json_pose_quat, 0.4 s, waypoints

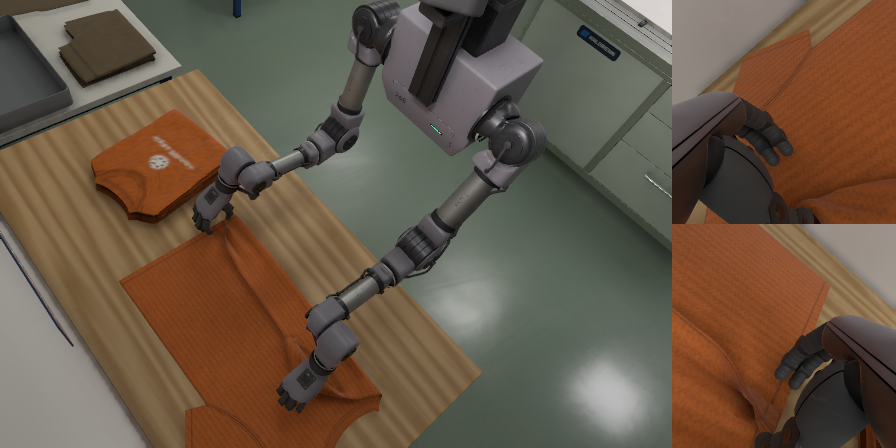R 494 -253 44, -13 0 -99, 99 0 -13, 51, tips 15 14 124, 23 80 126, 5 80 125, -14 80 121, -35 80 109. L 609 253 52, -12 0 -99, -99 1 12, 50, tips 15 -14 124, 23 -79 125, 5 -79 125, -14 -80 121, -35 -80 110. Base. Camera 928 443 1362, -45 -31 -84, -74 65 16
{"right": {"position": [0.494, -0.253, 0.044], "rotation": [0.045, -0.707, -0.705, 0.044], "gripper": 0.051, "thumb": [0.015, 0.014, 0.124], "index": [0.023, 0.080, 0.126], "middle": [0.005, 0.080, 0.125], "ring": [-0.014, 0.080, 0.121], "little": [-0.035, 0.080, 0.109]}, "left": {"position": [0.609, 0.253, 0.052], "rotation": [0.040, 0.704, -0.708, -0.042], "gripper": 0.050, "thumb": [0.015, -0.014, 0.124], "index": [0.023, -0.079, 0.125], "middle": [0.005, -0.079, 0.125], "ring": [-0.014, -0.080, 0.121], "little": [-0.035, -0.080, 0.110]}, "base": [0.000, 0.000, 0.000]}

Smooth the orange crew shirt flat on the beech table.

{"right": {"position": [0.528, -0.253, 0.078], "rotation": [0.001, -0.708, -0.706, 0.003], "thumb": [0.015, 0.013, 0.124], "index": [0.024, 0.080, 0.126], "ring": [-0.014, 0.079, 0.122], "little": [-0.035, 0.079, 0.109]}, "left": {"position": [0.629, 0.253, 0.094], "rotation": [-0.002, 0.705, -0.709, 0.000], "index": [0.024, -0.080, 0.125], "middle": [0.005, -0.079, 0.126], "ring": [-0.013, -0.080, 0.121]}}
